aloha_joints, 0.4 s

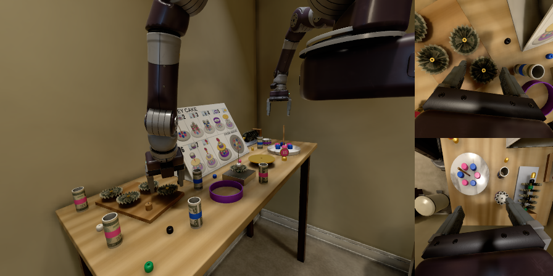R joints 43 54 11 78 12 49 29, 406 -463 986, -3 24 -97, 99 16 0, 94. L joints 21 48 51 71 108 21 24, 474 266 850, 38 -22 -90, -48 -88 1, 76. Torso joints 842. Base. Camera 26 567 1097, 65 -73 -21, -76 -65 -7
[0.369, 0.834, 0.897, 1.233, 1.893, 0.366, 0.411, 0.80, 0.749, 0.934, 0.188, 1.360, 0.202, 0.858, 0.511, 1.00, 0.842, 0.000, 0.000, 0.000]

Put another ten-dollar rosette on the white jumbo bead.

[0.365, 0.882, 0.913, 1.174, 1.919, 0.368, 0.389, 0.80, 0.749, 0.934, 0.188, 1.360, 0.202, 0.858, 0.511, 1.00, 0.842, 0.000, 0.000, 0.000]
